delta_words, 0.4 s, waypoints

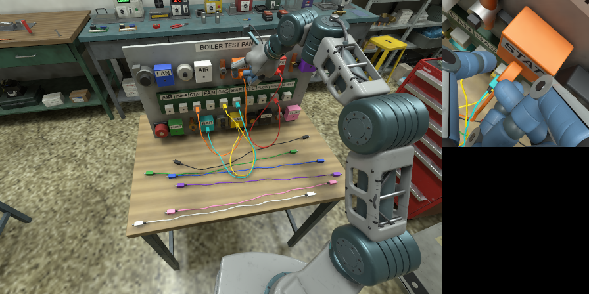R 92 380 658, -34 78 53, 94 27 21, 7, tips 0 -41 158, -23 0 98, 0 -15 134, -1 0 151. Base. Head 9 50. Camera 697, 0 76 65, 100 0 0

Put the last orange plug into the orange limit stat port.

R right 9 up 16 near 8 tipaway 0 open 3t500502500i500500500m500504505r503500498 B500500500 E500500
